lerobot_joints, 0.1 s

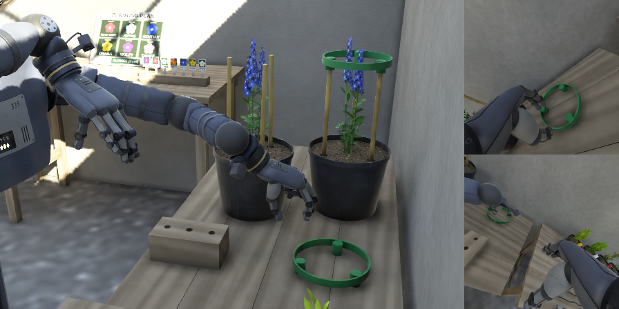R joints 115 36 -81 124 83 -97 86, 434 -83 355, 0 0 -100, 100 0 0, 96, tips 15 -12 123, 21 106 124, 4 106 125, -13 107 122, -28 104 102. L joints 70 30 -69 81 27 -79 62, 706 203 136, 13 14 -98, -95 -27 -17, 43, tips 15 -17 124, 24 -76 126, 6 -75 125, -10 -40 66, -21 -39 60. Torso joints 575. Base. Camera 981 -790 686, -36 86 -37, 92 39 0
{"right_j1.pos": 115.4, "right_j2.pos": 36.2, "right_j3.pos": -80.7, "right_j4.pos": 123.9, "right_j5.pos": 83.5, "right_j6.pos": -97.2, "right_j7.pos": 86.5, "right_grip.pos": 100, "right_thumb_x.pos": 14.9, "right_thumb_y.pos": -12.0, "right_thumb_z.pos": 123.1, "right_index_x.pos": 21.1, "right_index_y.pos": 105.7, "right_index_z.pos": 124.2, "right_middle_x.pos": 3.9, "right_middle_y.pos": 106.3, "right_middle_z.pos": 125.3, "right_ring_x.pos": -12.5, "right_ring_y.pos": 106.7, "right_ring_z.pos": 121.6, "right_little_x.pos": -28.1, "right_little_y.pos": 104.4, "right_little_z.pos": 102.2, "left_j1.pos": 69.9, "left_j2.pos": 29.8, "left_j3.pos": -69.3, "left_j4.pos": 80.6, "left_j5.pos": 27.3, "left_j6.pos": -79.4, "left_j7.pos": 62.1, "left_grip.pos": 45, "left_thumb_x.pos": 15.3, "left_thumb_y.pos": -17.5, "left_thumb_z.pos": 124.4, "left_index_x.pos": 23.9, "left_index_y.pos": -75.8, "left_index_z.pos": 125.6, "left_middle_x.pos": 6.4, "left_middle_y.pos": -75.2, "left_middle_z.pos": 125.3, "left_ring_x.pos": -9.7, "left_ring_y.pos": -40.1, "left_ring_z.pos": 66.0, "left_little_x.pos": -21.1, "left_little_y.pos": -38.9, "left_little_z.pos": 59.6, "t1.pos": 575.2, "forward.pos": 0.0, "left.pos": 0.0, "turn_left.pos": 0.0}

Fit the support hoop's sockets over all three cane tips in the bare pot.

{"right_j1.pos": 115.4, "right_j2.pos": 36.3, "right_j3.pos": -80.7, "right_j4.pos": 123.8, "right_j5.pos": 83.5, "right_j6.pos": -97.2, "right_j7.pos": 86.4, "right_grip.pos": 100, "right_thumb_x.pos": 14.9, "right_thumb_y.pos": -12.0, "right_thumb_z.pos": 123.1, "right_index_x.pos": 21.1, "right_index_y.pos": 105.6, "right_index_z.pos": 124.3, "right_middle_x.pos": 3.9, "right_middle_y.pos": 106.3, "right_middle_z.pos": 125.3, "right_ring_x.pos": -12.6, "right_ring_y.pos": 106.7, "right_ring_z.pos": 121.6, "right_little_x.pos": -28.2, "right_little_y.pos": 104.3, "right_little_z.pos": 102.2, "left_j1.pos": 69.5, "left_j2.pos": 24.5, "left_j3.pos": -68.8, "left_j4.pos": 70.5, "left_j5.pos": 29.0, "left_j6.pos": -78.9, "left_j7.pos": 67.1, "left_grip.pos": 44, "left_thumb_x.pos": 15.3, "left_thumb_y.pos": -18.4, "left_thumb_z.pos": 124.4, "left_index_x.pos": 23.9, "left_index_y.pos": -75.4, "left_index_z.pos": 125.6, "left_middle_x.pos": 6.5, "left_middle_y.pos": -75.6, "left_middle_z.pos": 125.5, "left_ring_x.pos": -10.2, "left_ring_y.pos": -40.4, "left_ring_z.pos": 65.5, "left_little_x.pos": -21.2, "left_little_y.pos": -38.9, "left_little_z.pos": 59.9, "t1.pos": 574.8, "forward.pos": 0.0, "left.pos": 0.0, "turn_left.pos": 0.0}
